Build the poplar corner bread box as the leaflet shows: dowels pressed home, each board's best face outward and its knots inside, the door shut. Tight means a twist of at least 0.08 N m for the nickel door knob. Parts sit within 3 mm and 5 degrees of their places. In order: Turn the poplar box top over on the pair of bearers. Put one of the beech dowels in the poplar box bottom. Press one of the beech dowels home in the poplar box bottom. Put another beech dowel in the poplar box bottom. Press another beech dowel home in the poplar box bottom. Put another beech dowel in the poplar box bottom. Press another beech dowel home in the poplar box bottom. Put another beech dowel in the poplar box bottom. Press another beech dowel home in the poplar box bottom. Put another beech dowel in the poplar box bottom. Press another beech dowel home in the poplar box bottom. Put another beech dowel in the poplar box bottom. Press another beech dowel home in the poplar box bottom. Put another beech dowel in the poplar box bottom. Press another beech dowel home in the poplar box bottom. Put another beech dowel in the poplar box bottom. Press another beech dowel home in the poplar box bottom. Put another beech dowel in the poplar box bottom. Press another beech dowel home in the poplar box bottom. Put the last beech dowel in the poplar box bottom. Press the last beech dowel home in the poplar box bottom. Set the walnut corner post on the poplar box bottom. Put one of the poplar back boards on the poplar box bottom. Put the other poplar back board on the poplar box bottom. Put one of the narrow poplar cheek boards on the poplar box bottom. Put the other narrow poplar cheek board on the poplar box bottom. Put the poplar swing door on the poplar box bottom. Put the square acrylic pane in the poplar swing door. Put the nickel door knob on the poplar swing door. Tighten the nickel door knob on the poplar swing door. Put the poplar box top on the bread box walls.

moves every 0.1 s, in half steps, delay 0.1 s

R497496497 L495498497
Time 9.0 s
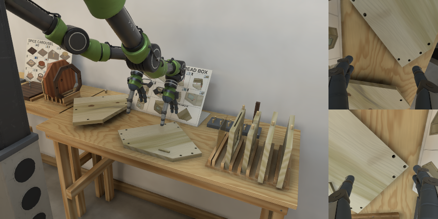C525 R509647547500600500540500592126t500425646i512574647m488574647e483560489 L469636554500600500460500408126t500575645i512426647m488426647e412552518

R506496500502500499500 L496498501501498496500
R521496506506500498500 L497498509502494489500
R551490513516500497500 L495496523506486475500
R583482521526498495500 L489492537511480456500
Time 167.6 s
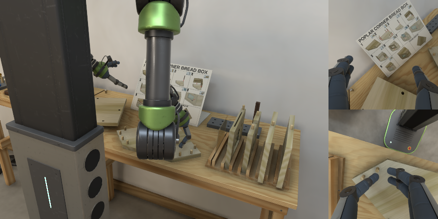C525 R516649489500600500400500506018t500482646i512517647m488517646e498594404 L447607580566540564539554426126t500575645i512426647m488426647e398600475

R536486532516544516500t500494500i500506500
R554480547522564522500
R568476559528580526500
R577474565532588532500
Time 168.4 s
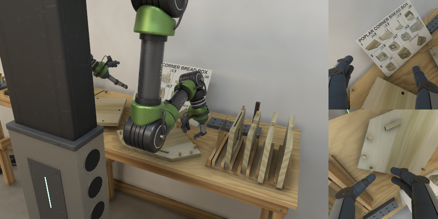C525 R534643506485593534434465566032t500474646i512524647m488525647e490599422 L447607580566540564539554426126t500575645i512426647m488426647e398600475

R584468560539592535500
R584466560537592536500
R584464560536592537500
R586464560534594539500
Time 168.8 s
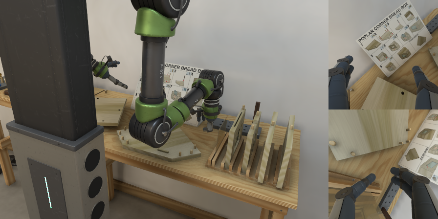C525 R548638517492581559481441579033t500474646i512524647m488525647e493600433 L447607580566540564539554426126t500575645i512426647m488426647e398600475

R587462559532594540500
R589462557531594542500
R590460554529592547500
R592460549525590551500
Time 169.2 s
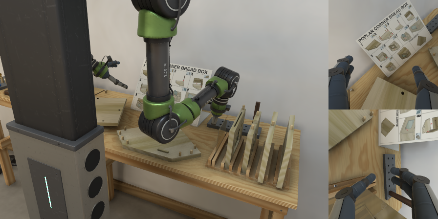C525 R562632527510569572533430563033t500474646i512524647m488525647e499601440 L447607580566540564539554426126t500575645i512426647m488426647e398600475

R597460543523588556500
R601462538520586561500
R605466530520584565500
R607472523520582567500
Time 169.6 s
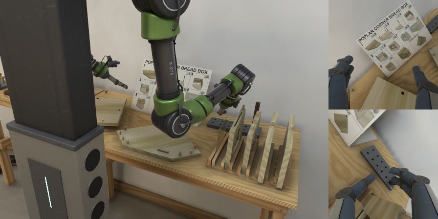C525 R578626534525565572575441528033t500474646i512524647m488525647e509600447 L447607580566540564539554426126t500575645i512426647m488426647e398600475

R610478514521578569500
R610486507523576568500
R606492500524570564500
R594496498522562558500
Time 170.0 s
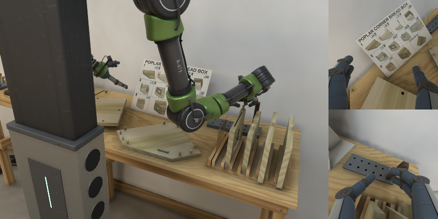C525 R595623536530567568595472486033t500474646i512524647m488525647e521597453 L447607580566540564539554426126t500575645i512426647m488426647e398600475

R573498497517548545500
R549500496513534532500
R528500497508520518500
hold
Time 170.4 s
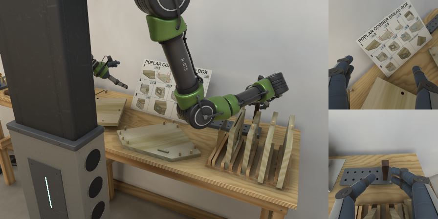C525 R607623536531568566592498460033t500474646i512524647m488525647e529594454 L447607580566540564539554426126t500575645i512426647m488426647e398600475

hold
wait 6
R496496499
hold
hold
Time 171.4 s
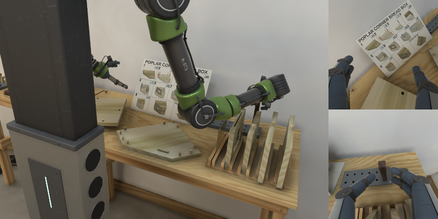C525 R608623536531568566590501457033t500474646i512524647m488525647e529594454 L447607580566540564539554426126t500575645i512426647m488426647e398600475

hold
hold
R498502501
R500506506
R504514513
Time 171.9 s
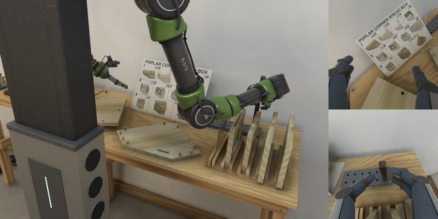C525 R608623536531568566590501457033t500474646i512524647m488525647e529594454 L447607580566540564539554426126t500575645i512426647m488426647e398600475

R507520521
R511528526
R512530530
R510528528
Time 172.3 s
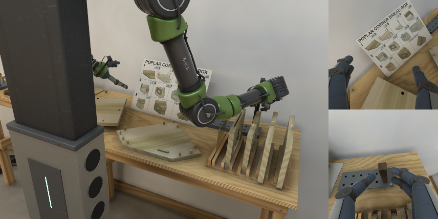C525 R609627540531568566590501457033t500474646i512524647m488525647e531593456 L447607580566540564539554426126t500575645i512426647m488426647e398600475

R508522523
hold
R502506506
hold
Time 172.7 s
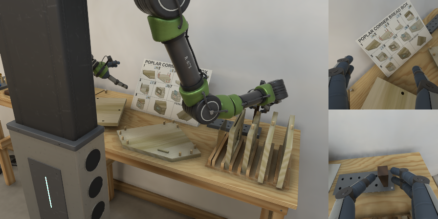C525 R611630543531568566590501457033t500474646i512524647m488525647e533592458 L447607580566540564539554426126t500575645i512426647m488426647e398600475

Rt500505500i500496500m500496500
R497498499500498500500i500495500m500495500
Rt500505500i500495500m500495500
Rt500505500i500495500m500495500
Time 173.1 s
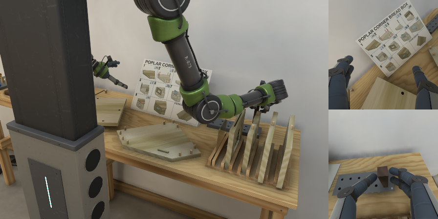C525 R611631543531568566591501458025t500478646i512521647m488521647e534592458 L447607580566540564539554426126t500575645i512426647m488426647e398600475

Rt500505500i500495500m500495500
Rt500505500i500495500m500495500
Rt500505500i500495500m500495500
Rt500501500i500499500m500499500
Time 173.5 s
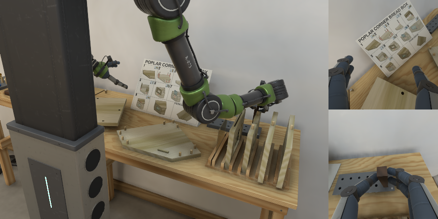C525 R611630543530568567591501458016t500483646i512516647m488517647e534592458 L447607580566540564539554426126t500575645i512426647m488426647e398600475

Rt500507497i500495498m500495498
Rt500513494i500490496m500491496
Rt500517492i500487494m500488495
Rt500515493m500488495
Ri500487495m500487495
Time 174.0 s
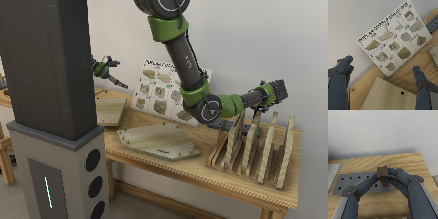C525 R611631543530568567591501458013t500485645i512515647m488516646e534592458 L447607580566540564539554426126t500575645i512426647m488426647e398600475

Rt500515494
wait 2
R497492499
R497486499
R497474499
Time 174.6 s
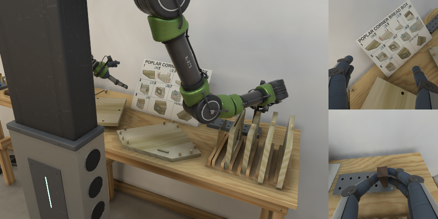C525 R611630543530568566591501458013t500485645i512515646m488516646e534592458 L447607580566540564539554426126t500575645i512426647m488426647e398600475

R497464499
R494448500500502500500
R484438501500504500500
R454438509500512500500
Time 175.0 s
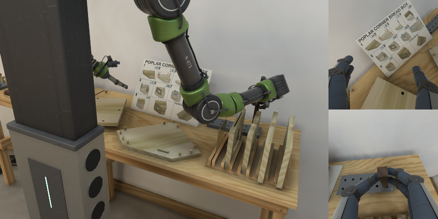C525 R611625543531568566591501458013t500485645i512515646m488516646e534592458 L447607580566540564539554426126t500575645i512426647m488426647e398600475

R421448516499520498500
R384464524499530498500
R358474529500536500500
R343482530500538500500
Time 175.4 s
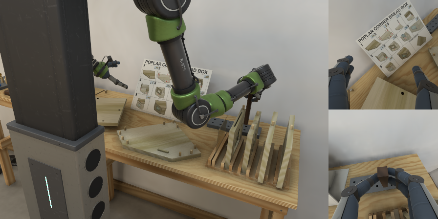C525 R599617546538569562585500448013t500485645i512515646m488516646e525595456 L447607580566540564539554426126t500575645i512426647m488426647e398600475

R337484530502540499500
R337486530502538499500
R337488530502538499500
R339488529502536499500
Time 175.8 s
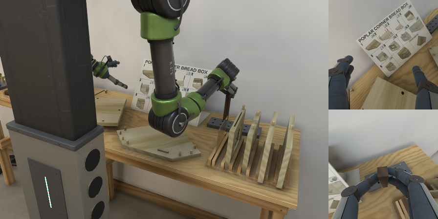C525 R574615551551569551572499431013t500485645i512515646m488516646e506600448 L447607580566540564539554426126t500575645i512426647m488426647e398600475

R338490527502534499500
R338490525503532501500
R338490525503532501500
R338490525503532501500
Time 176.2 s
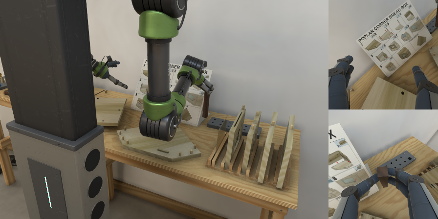C525 R549614556560569541557499418013t500485645i512515646m488516646e499601441 L447607580566540564539554426126t500575645i512426647m488426647e398600475

R338492525503532501500
R348494524504530499500
R363498521504528499500
R399508513504522499500
